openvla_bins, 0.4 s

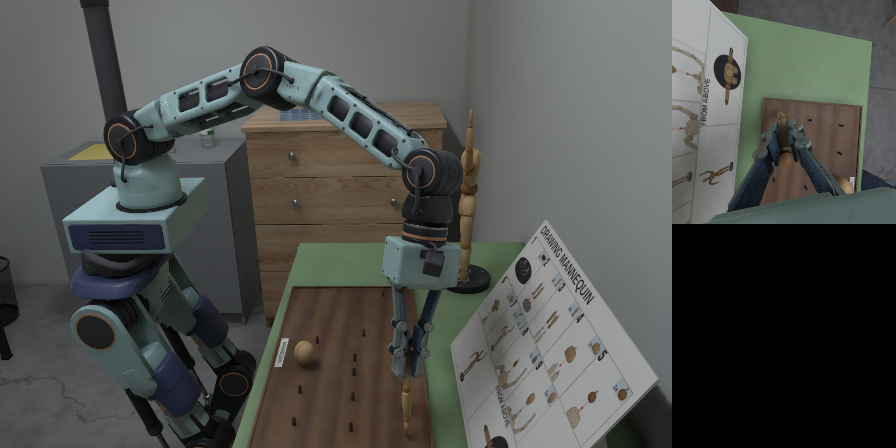R 106 204 807, -11 98 14, -95 -6 -30, 13. Base. Camera 630, -4 -92 -38

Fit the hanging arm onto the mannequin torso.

127 112 121 122 126 130 0 128 128 128
